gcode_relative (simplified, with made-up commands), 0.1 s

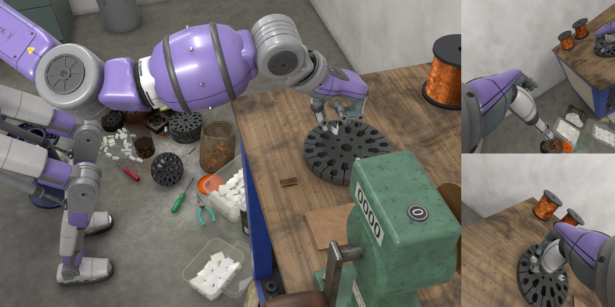R 688 -418 40, 5 0 -100, 99 11 5, 11, tips 15 28 124, 15 66 125, 6 43 74, -10 40 66. L 481 -61 242, 0 0 -100, -100 0 0, 96, tips 15 12 123, 21 -106 124, 4 -106 125, -13 -107 122. Camera 442 -985 589, 7 70 -71, 98 -18 -8

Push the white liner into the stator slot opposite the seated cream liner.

T1 G91 G1 X-4.8 Y-0.5 Z3.5 A-0.3 B1.9 C0.0 S11.8
